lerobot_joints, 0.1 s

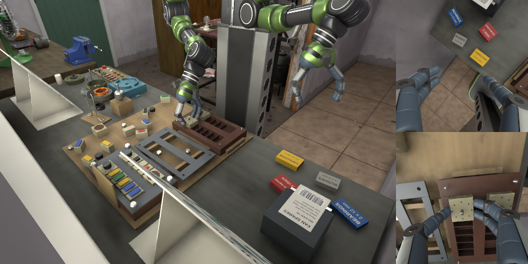R joints -52 -11 95 -38 -68 -110, 335 1 62, -1 -1 -100, -99 16 0, 38, tips 0 -28 145, 12 28 146, -12 28 146. L joints 64 -28 134 33 -114 54, 232 396 216, 17 27 -95, 39 -90 -19, 80, tips 0 49 146, 12 -48 147, -12 -48 147. Torso joints 841. Base. Camera 941 479 558, -66 -48 -59, -57 82 -3
{"right_j1.pos": -51.7, "right_j2.pos": -11.3, "right_j3.pos": 95.4, "right_j4.pos": -37.6, "right_j5.pos": -67.6, "right_j6.pos": -109.7, "right_grip.pos": 30, "right_thumb_x.pos": 0.0, "right_thumb_y.pos": -27.8, "right_thumb_z.pos": 144.7, "right_index_x.pos": 11.5, "right_index_y.pos": 27.5, "right_index_z.pos": 146.4, "right_middle_x.pos": -11.5, "right_middle_y.pos": 27.5, "right_middle_z.pos": 146.4, "left_j1.pos": 64.3, "left_j2.pos": -27.7, "left_j3.pos": 133.6, "left_j4.pos": 33.3, "left_j5.pos": -113.6, "left_j6.pos": 53.6, "left_grip.pos": 63, "left_thumb_x.pos": 0.0, "left_thumb_y.pos": 48.6, "left_thumb_z.pos": 145.6, "left_index_x.pos": 11.5, "left_index_y.pos": -48.4, "left_index_z.pos": 146.8, "left_middle_x.pos": -11.5, "left_middle_y.pos": -48.4, "left_middle_z.pos": 146.8, "t1.pos": 841.0, "forward.pos": 0.0, "left.pos": 0.0, "turn_left.pos": 0.0}

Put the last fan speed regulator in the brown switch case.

{"right_j1.pos": -51.5, "right_j2.pos": -11.3, "right_j3.pos": 95.2, "right_j4.pos": -37.6, "right_j5.pos": -67.3, "right_j6.pos": -109.7, "right_grip.pos": 19, "right_thumb_x.pos": 0.0, "right_thumb_y.pos": -24.8, "right_thumb_z.pos": 144.2, "right_index_x.pos": 11.5, "right_index_y.pos": 25.0, "right_index_z.pos": 145.9, "right_middle_x.pos": -11.5, "right_middle_y.pos": 25.0, "right_middle_z.pos": 145.9, "left_j1.pos": 64.3, "left_j2.pos": -27.7, "left_j3.pos": 133.6, "left_j4.pos": 33.3, "left_j5.pos": -113.6, "left_j6.pos": 53.6, "left_grip.pos": 63, "left_thumb_x.pos": 0.0, "left_thumb_y.pos": 48.0, "left_thumb_z.pos": 145.6, "left_index_x.pos": 11.5, "left_index_y.pos": -47.8, "left_index_z.pos": 146.8, "left_middle_x.pos": -11.5, "left_middle_y.pos": -47.8, "left_middle_z.pos": 146.8, "t1.pos": 841.0, "forward.pos": 0.1, "left.pos": -0.2, "turn_left.pos": 0.0}
